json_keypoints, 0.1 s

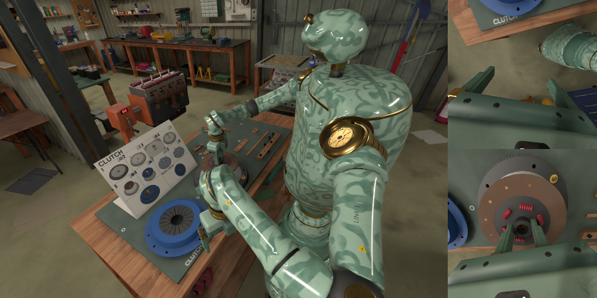R 443 -77 130, 0 0 -100, -27 -96 0, 35. L 345 351 207, 0 1 -100, -79 -62 0, 110. Base. Camera 266 664 750, 16 -79 -59, -99 -15 -7
{"right": {"points": [442.7, -77.3, 249.9, 450.4, -50.8, 130.0, 435.5, -103.7, 129.9]}, "left": {"points": [345.1, 350.3, 326.9, 293.3, 310.9, 207.0, 395.7, 391.0, 206.9]}, "base": [0.0, 0.0, 0.000]}

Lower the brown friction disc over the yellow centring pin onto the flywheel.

{"right": {"points": [441.7, -77.3, 238.5, 444.8, -67.8, 118.5, 439.3, -87.1, 118.5]}, "left": {"points": [344.5, 350.2, 326.9, 292.8, 310.8, 207.0, 395.2, 390.9, 206.9]}}
